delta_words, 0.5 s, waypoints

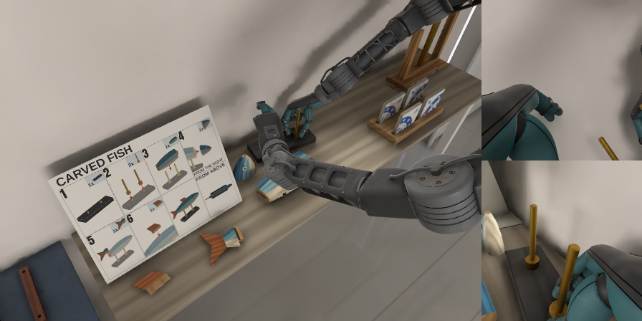R 180 876 906, -14 91 -38, -94 -1 33, 24, tips 16 25 125, 24 64 125, 6 64 125, -10 40 66. L 72 739 780, -15 70 69, 15 71 -69, 96, tips 15 12 123, 24 -106 124, 6 -106 125, -10 -40 66. Base. Camera 1716, 0 75 66, 100 0 0

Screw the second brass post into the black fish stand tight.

R right 2 down 1 near 1 tipnear 1 cw 37 close 23t502525492i499490497m500492496r500500496 L near 1 tipaway 0t500500500i500500500m500500500r500500500 B500500500
